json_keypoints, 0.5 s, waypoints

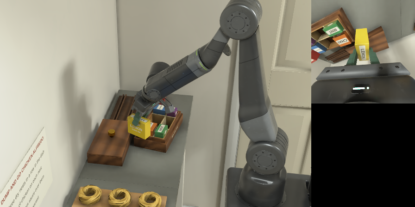R 499 -173 161, 36 -17 -92, 44 90 0, 33. Base. Camera 236 1139 1051, 13 -84 -52, -99 -16 0
{"arm": {"points": [456.1, -152.7, 271.3, 487.1, -197.2, 161.1, 510.7, -149.6, 161.3]}, "base": [0.0, 0.0, 0.000]}

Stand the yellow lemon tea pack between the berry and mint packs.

{"arm": {"points": [437.5, -205.4, 272.2, 438.3, -258.9, 161.9, 482.1, -235.0, 161.9]}, "base": [0.0, 0.1, 0.000]}
